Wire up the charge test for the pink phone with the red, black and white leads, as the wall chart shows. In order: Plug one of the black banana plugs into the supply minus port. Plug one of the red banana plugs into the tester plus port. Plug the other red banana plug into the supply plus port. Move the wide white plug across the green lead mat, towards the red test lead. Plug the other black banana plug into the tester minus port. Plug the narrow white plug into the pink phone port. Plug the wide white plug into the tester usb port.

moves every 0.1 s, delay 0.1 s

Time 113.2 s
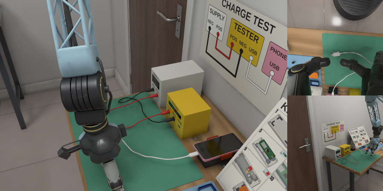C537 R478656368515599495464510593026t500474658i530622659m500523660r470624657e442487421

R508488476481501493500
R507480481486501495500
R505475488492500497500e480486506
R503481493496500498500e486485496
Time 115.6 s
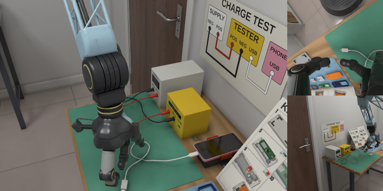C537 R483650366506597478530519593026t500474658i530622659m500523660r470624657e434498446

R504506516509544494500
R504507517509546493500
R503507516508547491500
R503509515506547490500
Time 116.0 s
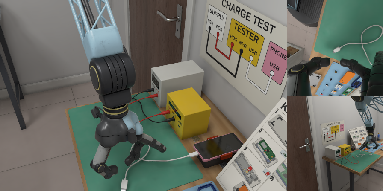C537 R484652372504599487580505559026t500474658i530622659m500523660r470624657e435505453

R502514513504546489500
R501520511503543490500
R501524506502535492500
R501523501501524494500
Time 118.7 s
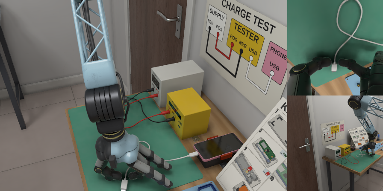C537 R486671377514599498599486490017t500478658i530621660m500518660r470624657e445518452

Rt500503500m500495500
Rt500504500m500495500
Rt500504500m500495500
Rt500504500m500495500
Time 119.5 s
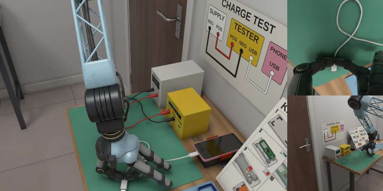C537 R486671377514599498599486490000t500487658i530621661m500508660r470624657e445518452

R500490500t500501498m500496498
R500486500t500503497i500501499m500492496r500494505e493490500
R500483500t500505496i500496503m500488494r500493506e491488500
R500482500t500506496i500493506m500489494r500492506
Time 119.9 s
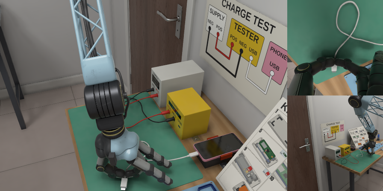C537 R486667377514599498599486490000t500487658i530620661m500507661r470623658e444515452

R500485499i500493505r500492506
Rt500507496i500495503m500489493r500492506
R500498500i500496503r500492505
Ri500493504r500492505
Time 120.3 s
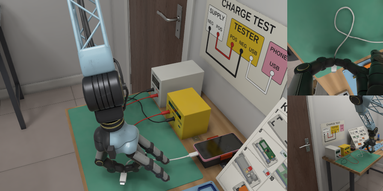C537 R486662377514599498599486490000t500487659i530610668m500507661r470612667e441510451

Rm500488493r500492505
R500498500500498500500i500497502r500492505
R501490502500492500500i500496502r500492505
R503481506500483500500i500496502r500493503
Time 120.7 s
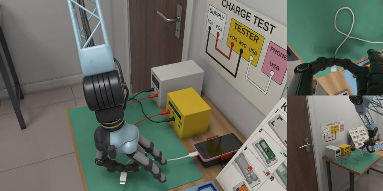C537 R486661377514599498599486491000t500487659i530605672m500507661r470604672e440510451

R508480514500470500500i500497501e488485498
R513486523500459500500i500497501r500497501e490490501
R516493529499453501500i500496502r500498501
R517497531499452500500
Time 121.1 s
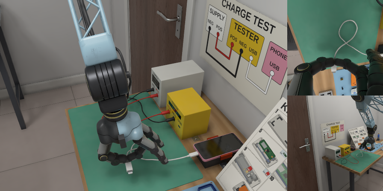C537 R489655383513599504595486528000t500487659i530600674m500507661r470596675e436505450

R518500532500452500500i500496502
R518500532500452500500e501501500
R518500531500452500500e502503501
R517500532500452499500e502503501
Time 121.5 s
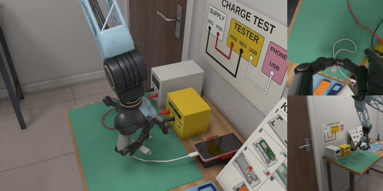C537 R496654395508599510557487581000t500487659i530596676m500507661r470595676e436504450

R517500531501453499500e503503500
R517501531500454500500e503504501
R518507528496457499500e501511508
R520513524493463498500
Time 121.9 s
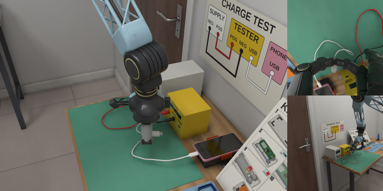C537 R503654408501599513494487599000t500487659i530596676m500507661r470595676e437506451

R519516517494478498500
R518514510497491498500
R513508504
R506504502500500499500
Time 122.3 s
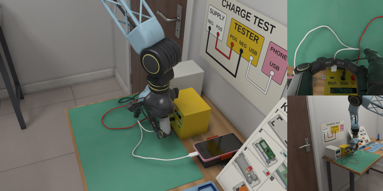C537 R510660415499600506460494591000t500487659i530596676m500507661r470595676e438513456

hold
hold
hold
hold
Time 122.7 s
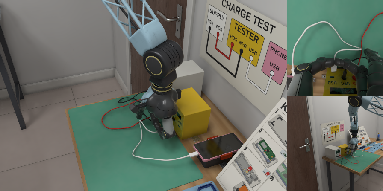C537 R512661416500600506460495591000t500487659i530596676m500507661r470595676e438514456

hold
R505500501
R510501502501500501500
R514501503
R513502503501500500500
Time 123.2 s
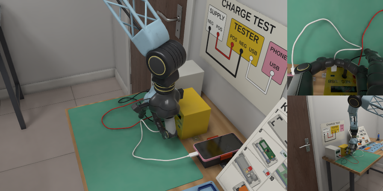C537 R514661417499600506460494591000t500487659i530596676m500507661r470595676e439515456

R510502502501500500500
R507503502
R505502501
R503501501
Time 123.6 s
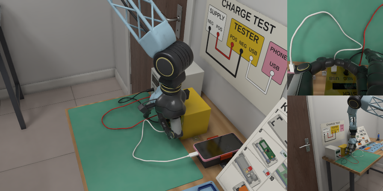C537 R518662417498600507460492591000t500487659i530596676m500506661r470596675e442518455

Ri500499500
hold
hold
hold
R499499499498500500500
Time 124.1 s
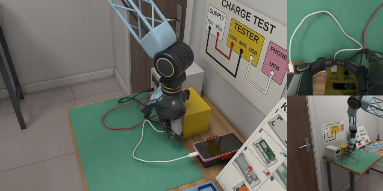C537 R518662418498600508460492591000t500487659i530595676m500506661r470597675e442518455

R497499498496500500500
R499501499496500500500
R502503500
R504502500
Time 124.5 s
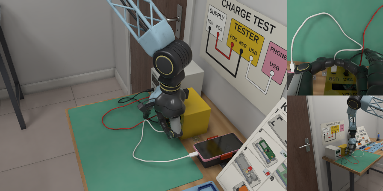C537 R518662417498600504459496591000t500487659i530595676m500506661r470597675e441519457

R504501501
Rm500490494
Rt500504497i500505498m500494496r500501499
Ri500510495r500506497
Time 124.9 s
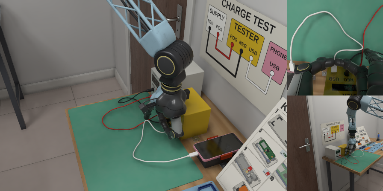C537 R518663417498600504459496591000t500487659i530595676m500506661r470598675e441520457

Ri500512494r500509495
Ri500510494r500509495
hold
R503499501t500504498i500504497r500505497
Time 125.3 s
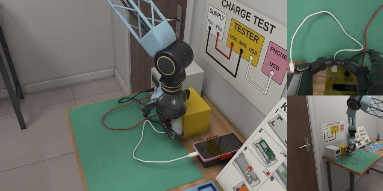C537 R519663417498600504460496591000t500487659i530606671m500507661r470606670e441520457

R504499503
R506498504500499499500
R507498506500497497500t500505497m500493496r500499500
R508497508501496496500i500498502m500492495r500497502
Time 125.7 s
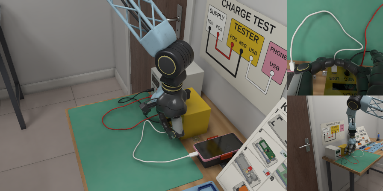C537 R519663418499600503459496591000t500487659i530610668m500507661r470610668e441520457

R509497509502495496500t500506497i500496503m500491495r500496503
R507498507t500506496i500494504r500495503
Rt500507496i500494503m500490494r500494503
Ri500494503m500489493r500494503
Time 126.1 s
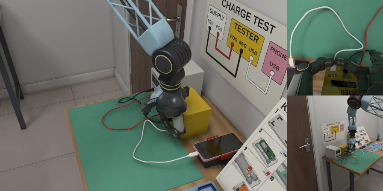C537 R520662419503600505455497589000t500487659i530606671m500507661r470605671e440518457

R508499506t500508495i500494503m500488493r500494503
Ri500494503r500494503
R506500505
R501500502i500496502r500496502
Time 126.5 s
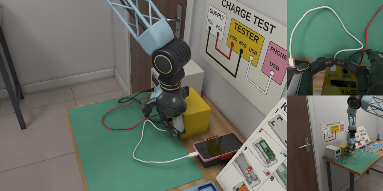C537 R520662419503600505455497589000t500487659i530599674m500507661r470598674e440518457

R497501501
R497501500
hold
Rt500506496i500501500m500492495r500501500
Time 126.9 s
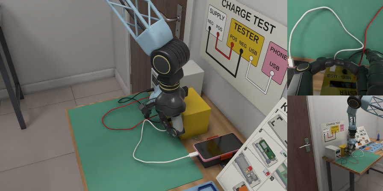C537 R519662419503600505455497589000t500487659i530596676m500506661r470596676e440517457

Rt500504498i500506497m500494497r500506497
Ri500508496r500509496
Rt500502498i500511494m500497497r500511494
Rt500498498i500516490m500504498r500516490
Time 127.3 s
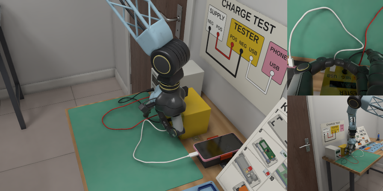C537 R519662419503600505454497589000t500487659i530602673m500506661r470602673e440517456

R499500500t500494499i500516489m500510499r500516489
Rt500493500i500515488m500511500r500515488
Ri500511492r500511491
Rt500497500
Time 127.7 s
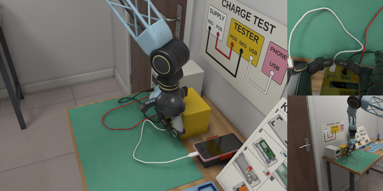C537 R519662419503600505454497589012t500481658i530622659m500516660r470622659e440517456

Rt500499500r500503498
hold
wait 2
R498490497499500499500t500498500m500503500
R496480493498500499500t500494500m500506500
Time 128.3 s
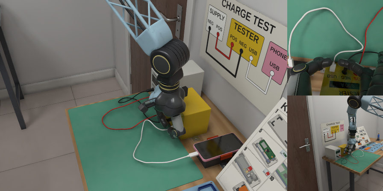C537 R519662419503600505454497589015t500480658i530624657m500518660r470625657e439516457

R494469487495500496500t500491500m500509500
R493465482492501494500t500489500m500511500
R485460490494502491500t500488501m500511500
R476455502497504489500t500488505m500512505
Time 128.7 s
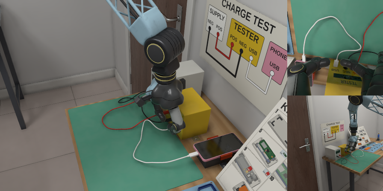C537 R517650413509600498455506589034t500471658i530624657m500528660r470625657e428507459

R469453510499504488500t500488509m500511509
R468454512499504488500
R473460511499504490500
R478468509499503492500
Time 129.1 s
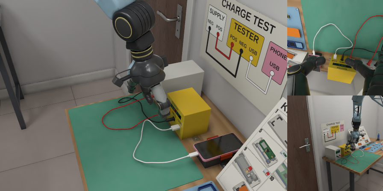C537 R507633416524597496461513591058t500459665i530624657m500540668r470625657e410493459

R487480506499502495500
R494490503
hold
hold
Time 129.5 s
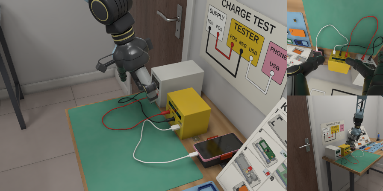C537 R501624419532595495465517592061t500457668i530624657m500541669r470625657e396485458

hold
hold
hold
hold
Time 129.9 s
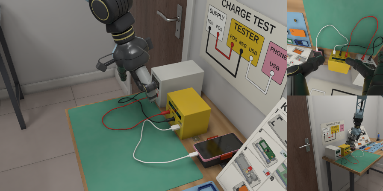C537 R501624419531595494465517592060t500457667i530624657m500541669r470625657e396485458

hold
hold
hold
hold
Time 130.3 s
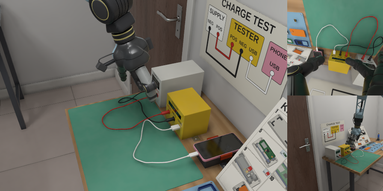C537 R501624419531595494465517592060t500457667i530624657m500541669r470625657e396486458

hold
hold
hold
hold
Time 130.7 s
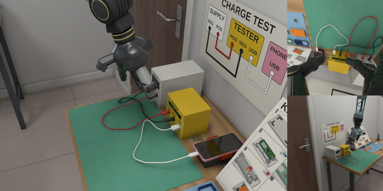C537 R501624419531595494465517592060t500457667i530624657m500541669r470625657e396486458

done
